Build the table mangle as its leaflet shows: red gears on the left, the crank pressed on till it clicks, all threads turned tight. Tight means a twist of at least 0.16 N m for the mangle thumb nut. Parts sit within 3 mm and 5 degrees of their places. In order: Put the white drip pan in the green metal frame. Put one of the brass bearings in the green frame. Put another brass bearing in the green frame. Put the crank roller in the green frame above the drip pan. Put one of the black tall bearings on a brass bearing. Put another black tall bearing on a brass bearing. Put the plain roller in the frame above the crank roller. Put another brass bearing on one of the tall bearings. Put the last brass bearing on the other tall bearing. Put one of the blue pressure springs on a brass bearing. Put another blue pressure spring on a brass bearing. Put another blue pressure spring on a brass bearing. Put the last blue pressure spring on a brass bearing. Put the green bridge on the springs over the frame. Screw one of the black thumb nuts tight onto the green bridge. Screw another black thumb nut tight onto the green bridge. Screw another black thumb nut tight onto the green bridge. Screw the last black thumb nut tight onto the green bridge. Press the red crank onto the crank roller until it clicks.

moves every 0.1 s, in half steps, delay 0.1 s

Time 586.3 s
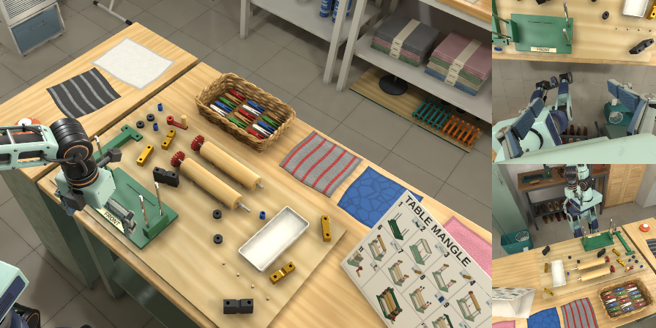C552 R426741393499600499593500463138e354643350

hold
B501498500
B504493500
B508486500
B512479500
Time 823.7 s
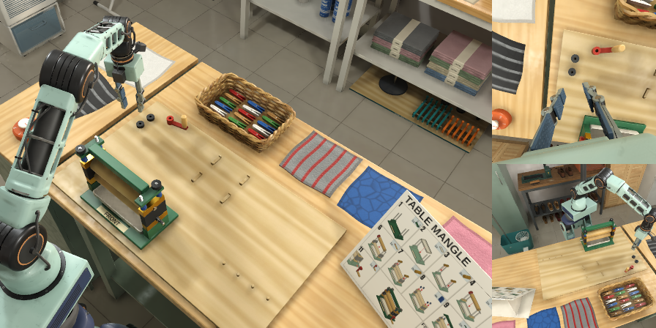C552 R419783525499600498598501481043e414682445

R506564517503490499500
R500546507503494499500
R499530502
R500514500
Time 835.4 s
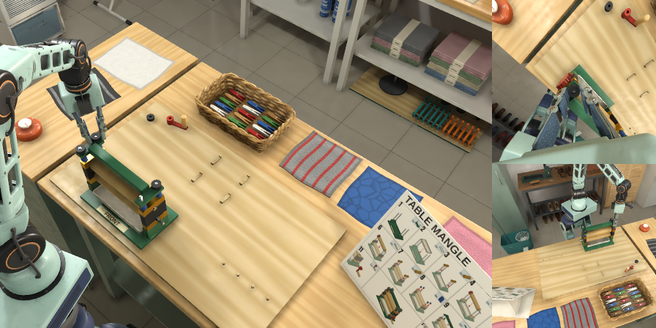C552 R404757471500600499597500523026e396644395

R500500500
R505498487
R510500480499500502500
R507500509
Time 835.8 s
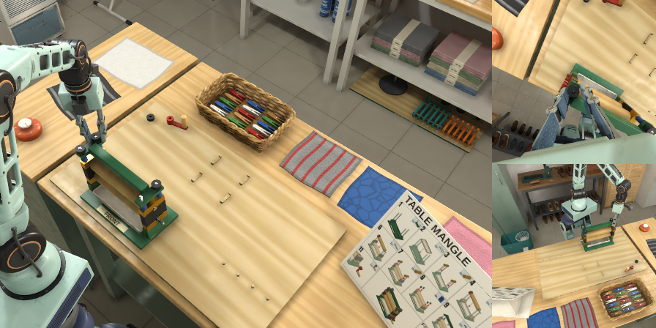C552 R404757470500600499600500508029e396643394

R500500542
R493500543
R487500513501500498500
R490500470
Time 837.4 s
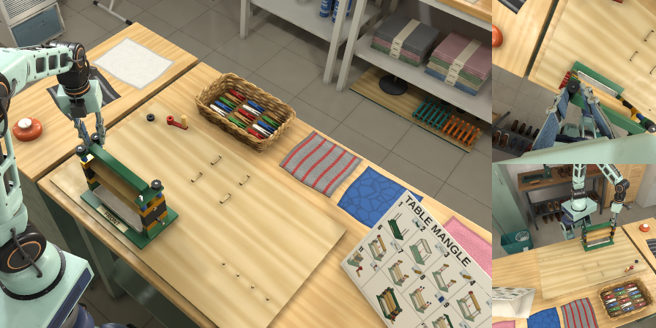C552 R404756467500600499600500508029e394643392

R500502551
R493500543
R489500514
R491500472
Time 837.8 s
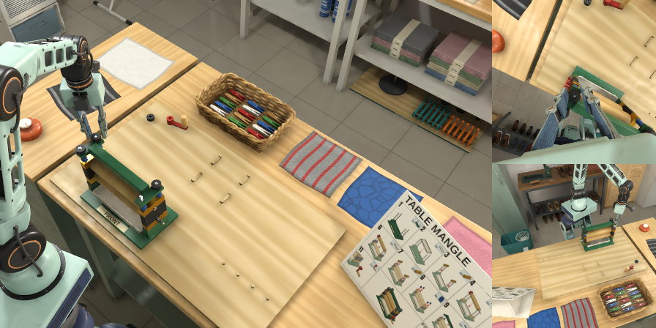C552 R404757475499600498600501508029e398645398

R499500448
R507500457
R514500488
R510500529
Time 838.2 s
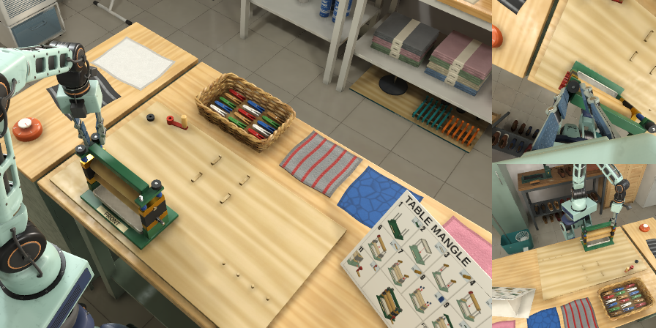C552 R404757467500600499600500508029e394643392

R501502552
R493502543
R487500513
R490498470
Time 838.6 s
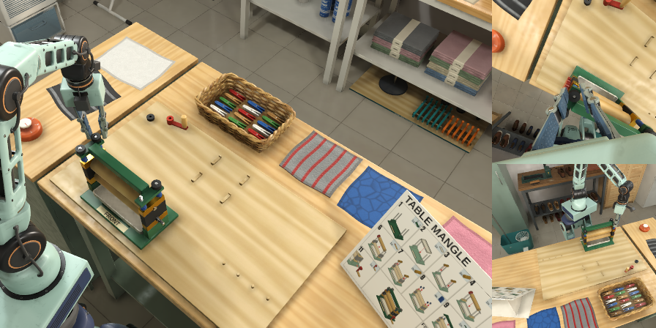C552 R404757475499600498600501508029e398645398

R499498448
R507500457
R513500487
R510500529
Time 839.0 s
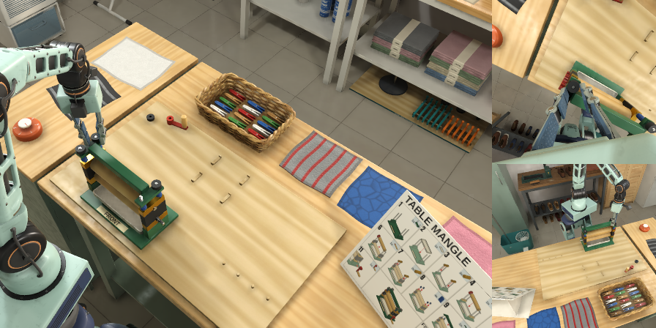C552 R404757468500600499600500508029e394643392

R501502552
R493502543
R487500513
R492500474
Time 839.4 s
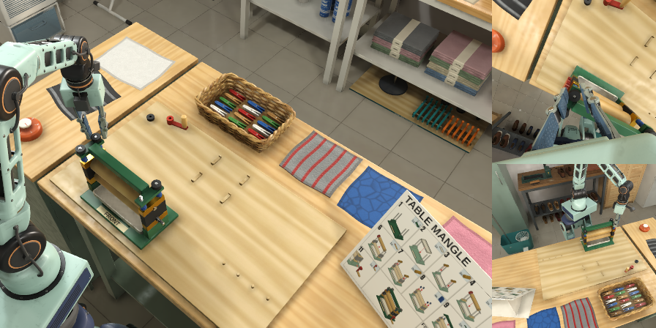C552 R404757475499600498600501508029e398645398

R500500449
R509500458
R513500487
R509500528
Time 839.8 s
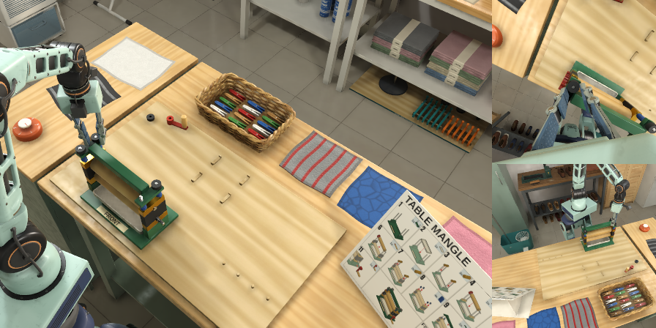C552 R404757468500600499600500508029e394643392

R500500554e538514542
R494500545
R490500513
R490500470
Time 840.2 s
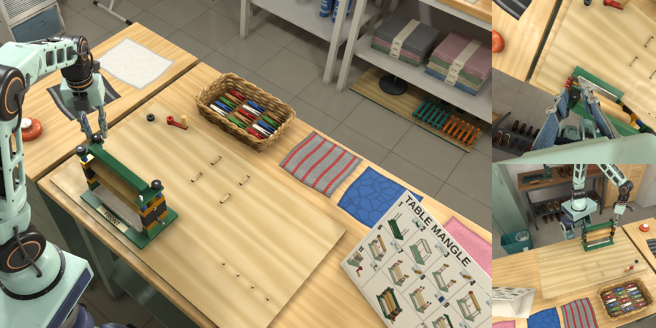C552 R404757475499600498600501508029e399645398

R499500448
R507500457
R513500489
R510500529
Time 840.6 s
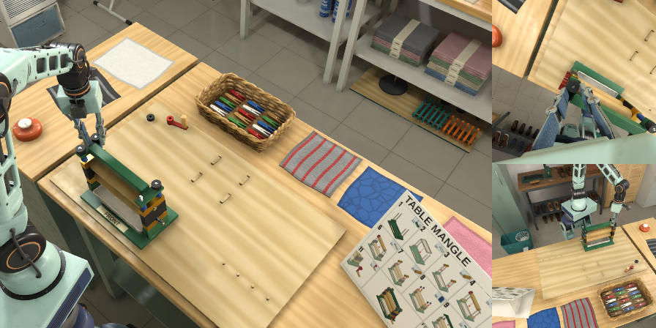C552 R404757467500600499600500508029e394643392

R501502552
R493500543
R490500513
R491500472
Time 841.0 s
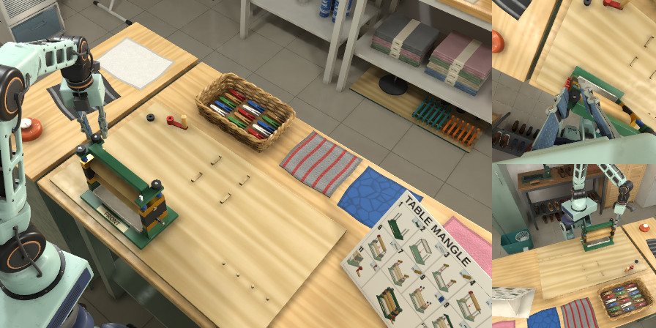C552 R404757475499600498600501508029e399645398

R499500448
R509500458
R513500482
R512500500
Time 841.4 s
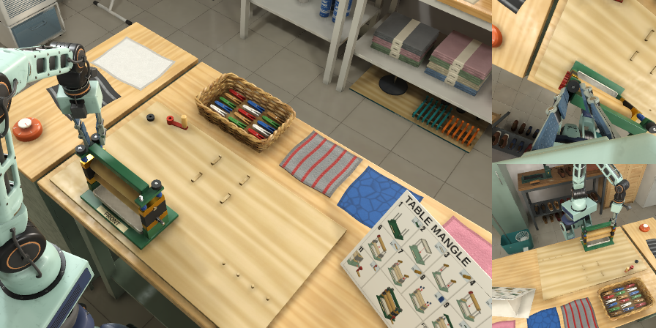C552 R404757467500600499600500508029e394643392

hold
hold
R504500533
R501500557
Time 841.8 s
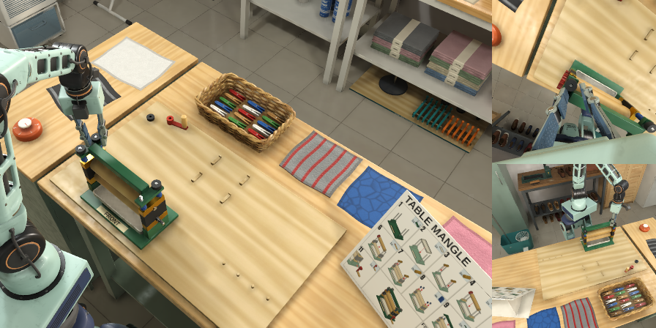C552 R405757468499600498600501509030e396643394

R494500548
R490500513
R491498472
R500498449
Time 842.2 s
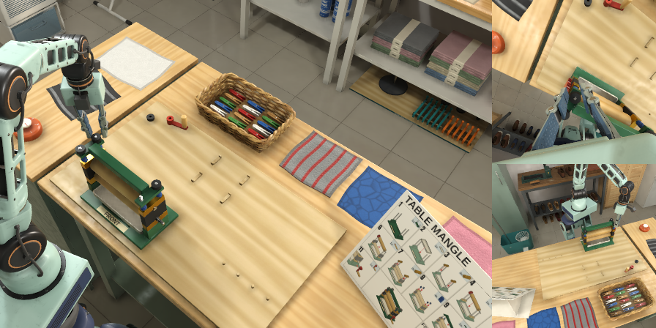C552 R403757474499600498600501508029e397644396

R509500461
R513500489
R510500529
R501502552
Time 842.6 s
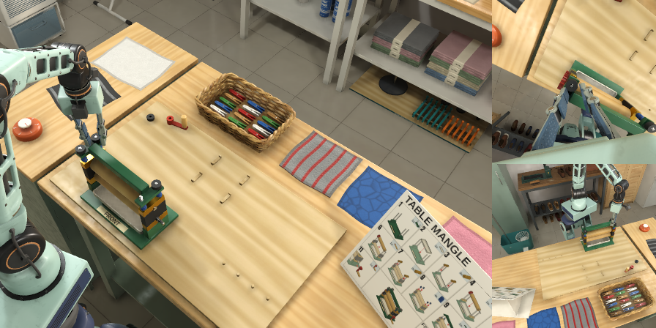C552 R405757468499600499600501508030e396643394

R497500545
R491500515
R492500474
R499500448
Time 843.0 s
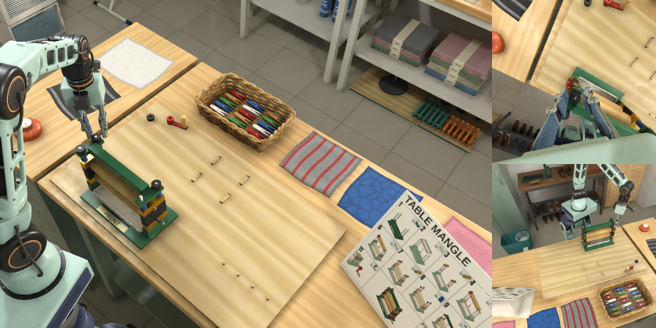C552 R403757474499600498600501508029e397644396

R510500460
R515500490
R509500531
R502500555
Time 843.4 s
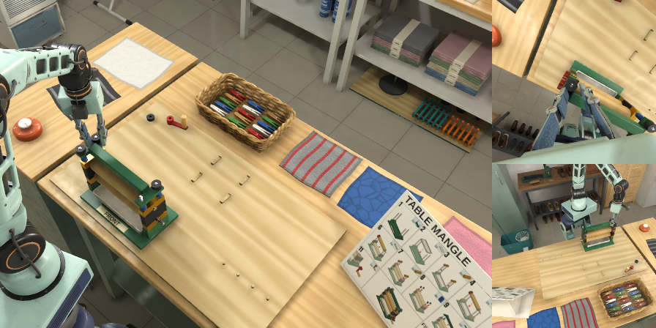C552 R405757468499600499600501508030e395643393

R497500545
R492500514
R490500473
R498500450
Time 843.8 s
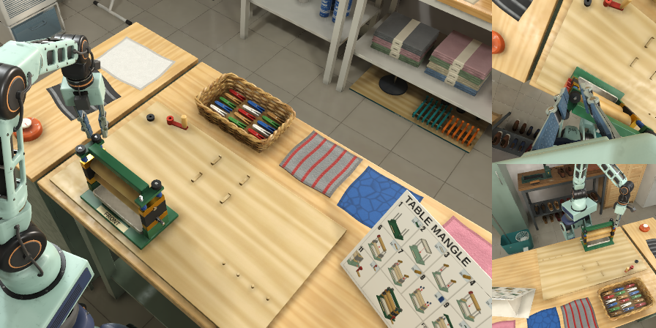C552 R404757475499600498600501508029e399645398

R510500460
R514500488
R510502529
R502502555
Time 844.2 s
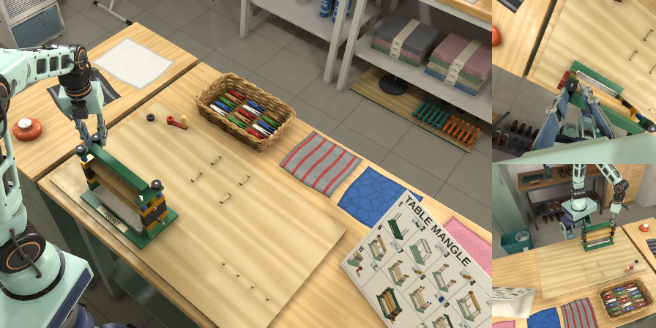C552 R405757468499600499600501508030e395643393

R495500551
R491500518
R494500475
R498500452503498499500
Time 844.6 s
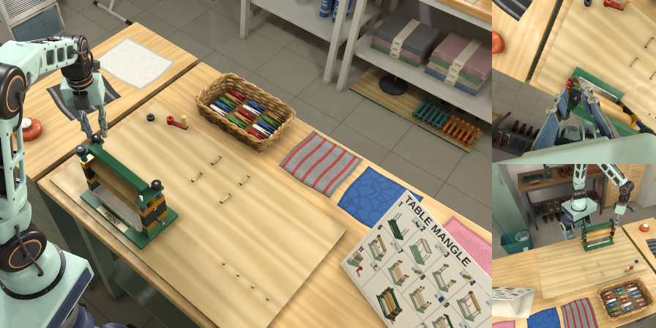C552 R404757474499600498600501508029e397644397

R502500473500478500500
R505500508497460501491
R504500521499468502500
R501500510
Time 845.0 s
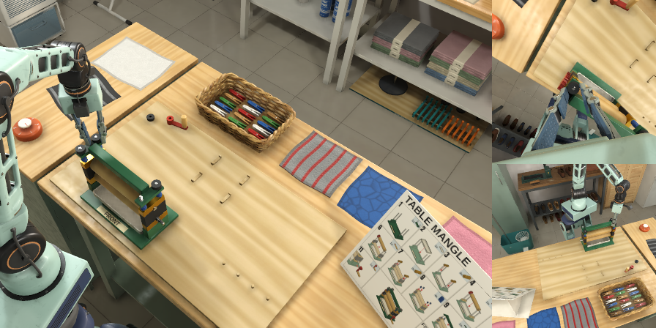C552 R404757470500600499597501523026e396643395

hold
R500500507501504498492
R500500507501516498500
R500500507503532499500
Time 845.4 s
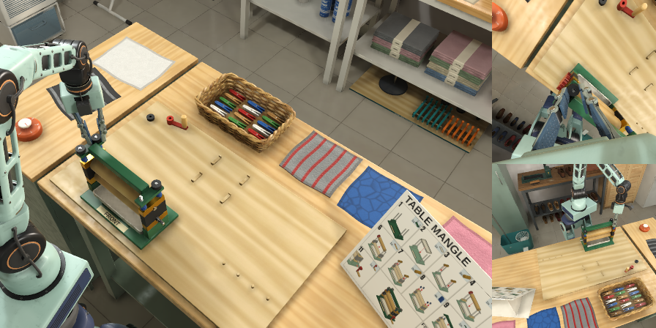C552 R404757470500600498596501527025e397644396

R500500507503540499500
R502498508503542499500
R503498507502542501500
R502498504502540501500
